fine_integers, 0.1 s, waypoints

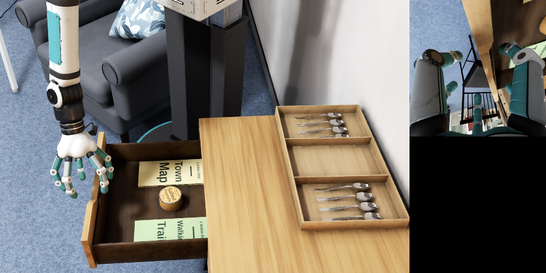R 592 181 105, 24 34 -91, 39 83 41, 107, tips 0 -58 147, 69 -22 147, 42 58 147, -32 44 146, -51 -17 146. Camera 954 934 1008, -54 -48 -69, -66 75 0
59216,18106,10464,6589,28503,5907,10665,0,-5768,14656,6907,-2245,14668,4229,5828,14668,-3181,4398,14645,-5118,-1685,14649

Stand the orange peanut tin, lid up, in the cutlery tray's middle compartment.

56635,20528,15611,6621,28616,5867,10138,0,-5368,14656,6884,-2252,14683,4197,5809,14676,-2994,4201,14642,-4876,-1630,14646
